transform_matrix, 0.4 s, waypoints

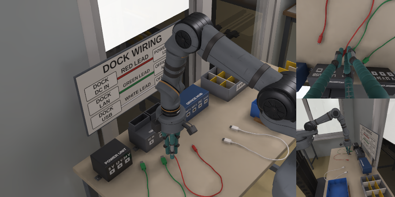R 579 31 42, 1 1 -100, -70 72 0, 16. Base. Camera -48 754 1039, 56 -56 -61, -74 -67 -7
matrix: -0.716 -0.698 0.011 0.579 -0.697 0.717 0.007 0.031 -0.013 -0.003 -1.000 0.042; gripper: 0.016
base: 0.000 0.000 0.000

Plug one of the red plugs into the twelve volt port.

matrix: -0.545 -0.838 0.009 0.594 -0.838 0.545 0.002 0.111 -0.007 -0.006 -1.000 0.051; gripper: 0.007
